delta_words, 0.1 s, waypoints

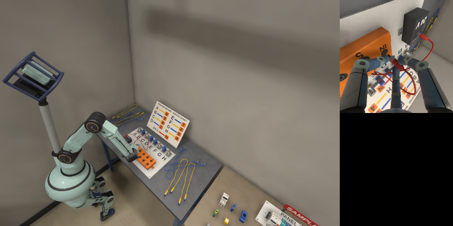R -228 1111 858, -11 59 80, -2 -80 59, 20, tips 0 -27 147, 12 5 146, -13 6 146. Base. Camera 1191, 5 64 77, 100 -7 0

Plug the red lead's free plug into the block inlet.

R left 1 down 11 near 2 tipaway 1 close 16t500500500i491499496m509500496
